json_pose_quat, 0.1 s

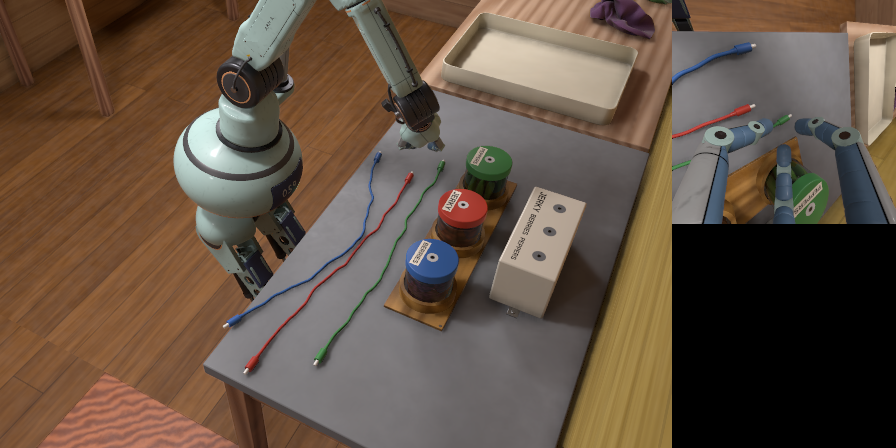R 361 142 131, -11 58 -81, 66 65 37, 30, tips 0 -23 147, 20 11 146, -20 11 146. Base. Camera 775 -1044 1106, -34 61 -71, 88 48 0
{"arm": {"position": [0.361, 0.142, 0.131], "rotation": [0.157, -0.324, -0.894, -0.265], "gripper": 0.030, "thumb": [0.000, -0.023, 0.147], "index": [0.020, 0.011, 0.146], "middle": [-0.020, 0.011, 0.146]}, "base": [0.000, 0.000, 0.000]}

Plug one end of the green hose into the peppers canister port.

{"arm": {"position": [0.365, 0.163, 0.107], "rotation": [0.179, -0.346, -0.877, -0.281], "index": [0.020, 0.011, 0.147], "middle": [-0.020, 0.011, 0.147]}}
